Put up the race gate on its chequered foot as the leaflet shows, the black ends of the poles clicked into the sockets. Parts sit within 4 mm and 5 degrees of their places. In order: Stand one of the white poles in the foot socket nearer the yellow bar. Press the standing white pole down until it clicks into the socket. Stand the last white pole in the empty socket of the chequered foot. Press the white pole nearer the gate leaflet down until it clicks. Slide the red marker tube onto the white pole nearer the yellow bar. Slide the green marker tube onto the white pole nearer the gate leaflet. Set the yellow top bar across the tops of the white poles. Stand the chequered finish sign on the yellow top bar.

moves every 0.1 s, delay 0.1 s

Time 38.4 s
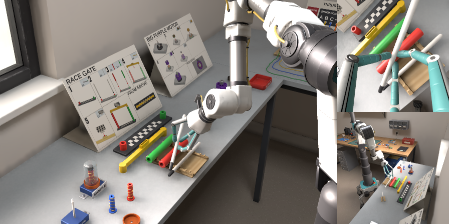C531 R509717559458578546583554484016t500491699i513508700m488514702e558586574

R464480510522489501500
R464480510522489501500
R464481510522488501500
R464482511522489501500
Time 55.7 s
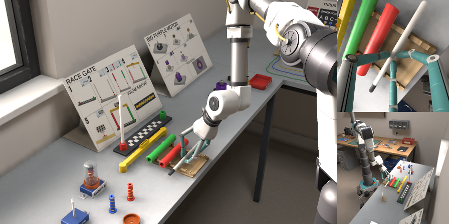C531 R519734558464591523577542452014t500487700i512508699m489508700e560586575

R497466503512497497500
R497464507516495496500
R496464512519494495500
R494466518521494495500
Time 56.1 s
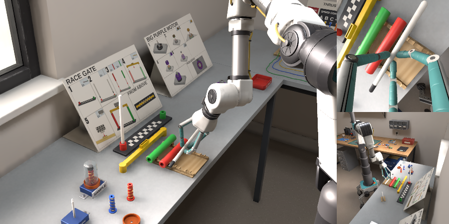C531 R518724560466589532580545459014t500487700i512508699m489508700e561580574

R492469524522494495500
R490472529522494495500
R490474534522494494500e500500500
R488477538522494494500
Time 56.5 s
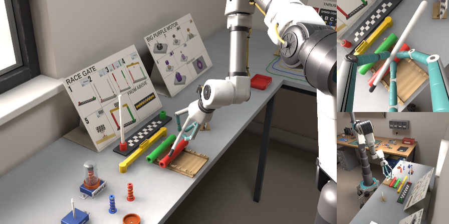C531 R515712570469580552586547479014t500487700i512508699m489508700e560576573

R487479541522494495500
R487482544522494495500
R487484546522494495500
R486487547521494495500
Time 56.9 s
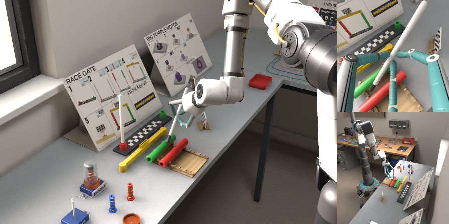C531 R511705586469567568590544497014t500487700i512508699m489508700e559577573

R486489548521494495500
R486491548521494495500
R486493547522493495500
R487495545522493495500
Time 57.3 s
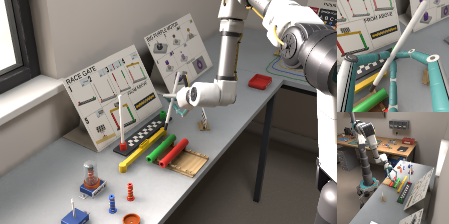C531 R506701603468551580592537513014t500487700i512508699m489508700e557581573

R488497544522493495500
R490499541522494495500
R490501538521494495500
R492503533521494495500
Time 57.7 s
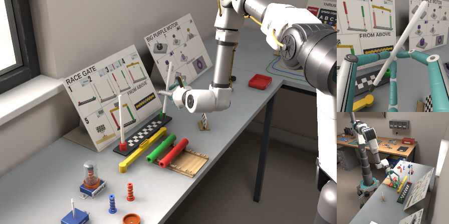C531 R502699619464531588592525529014t500487700i512508699m489508700e555589574

R493504529521494495500
R495506523521494495500
R497507518521494495500
R498506511518494495500
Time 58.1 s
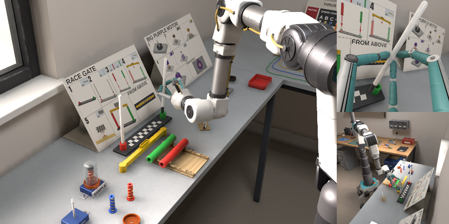C531 R499700628460515591592513538014t500487700i512508699m489508700e554602574

R500504506514496497500
R501502502509497498500
hold
hold
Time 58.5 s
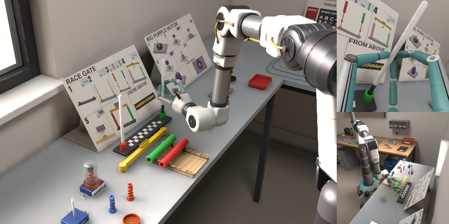C531 R498701631455500589589501545014t500487700i512508699m489508700e554612573

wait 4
R501498500
hold
hold
R501499500
R501500500
R500502500
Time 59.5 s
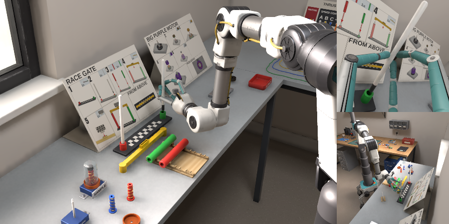C531 R498701632455499589589500545014t500487700i512508699m489508700e554613573

R500504500499500500500
R500506500
R501506499
R501506499
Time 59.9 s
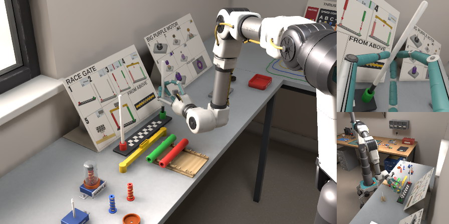C531 R498703632455500589589501545014t500487700i512508699m489508700e554614572

R501506499
R501506499
R501506499
R501506499
